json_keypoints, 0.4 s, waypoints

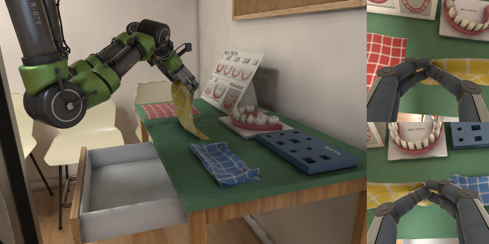R 505 52 967, 61 0 -79, 1 -100 0, 0, tips 0 -7 142, 12 5 144, -12 5 144. L 503 262 966, 61 0 -79, 1 -100 0, 0, tips 0 5 141, 12 -6 144, -12 -6 144. Base. Camera 208 -864 1147, 26 92 -30, 96 -28 -4
{"right": {"points": [431.9, 51.0, 1062.1, 505.0, 61.6, 967.1, 505.2, 41.6, 967.1], "thumb": [0.0, -6.9, 141.6], "index": [11.5, 5.3, 143.9], "middle": [-11.5, 5.1, 143.9]}, "left": {"points": [429.7, 261.5, 1061.7, 502.8, 252.0, 966.5, 502.7, 272.0, 966.5], "thumb": [0.0, 5.1, 140.8], "index": [11.5, -5.8, 143.9], "middle": [-11.5, -5.6, 144.1]}, "base": [0.0, 0.0, 0.000]}

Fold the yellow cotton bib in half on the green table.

{"right": {"points": [409.3, 50.5, 1039.8, 475.3, 61.4, 939.7, 475.5, 41.4, 939.7], "thumb": [0.0, 6.0, 135.2], "index": [11.5, -5.5, 139.0], "middle": [-11.5, -4.8, 138.7]}, "left": {"points": [407.7, 261.6, 1039.2, 473.5, 252.0, 938.8, 473.4, 272.0, 938.8], "thumb": [0.0, -6.6, 134.8], "index": [11.5, 3.1, 140.1], "middle": [-11.5, 5.0, 139.0]}, "base": [-0.3, 0.0, 0.000]}
